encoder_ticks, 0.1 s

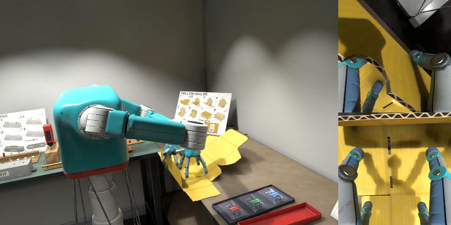R joints 72 29 -80 92 75 -80 34, 423 -72 865, 0 -1 -100, 72 70 -1, 120, tips 0 -65 126, 67 0 126, 0 68 125, -66 0 125. L joints 56 26 -70 101 59 -90 83, 370 67 835, 1 -1 -100, -100 -3 -1, 60, tips 0 38 123, 36 0 123, 0 -36 123, -37 0 122. Torso joints 491. Base. Camera 27 -1158 1461, 26 93 -26, 95 -29 -8
2864,2377,1134,3094,2904,1142,2430,120,0,-65,126,67,0,126,0,68,125,-66,0,125,2680,2341,1254,3195,2721,1019,2993,60,0,38,123,36,0,123,0,-36,123,-37,0,122,491,0,0,2048

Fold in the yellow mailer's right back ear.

2867,2449,1166,3114,2933,1122,2470,126,0,-72,123,72,0,123,0,73,123,-73,0,123,2672,2337,1247,3171,2718,1033,2979,57,0,32,122,37,0,124,0,-38,125,-38,0,125,491,0,0,2048
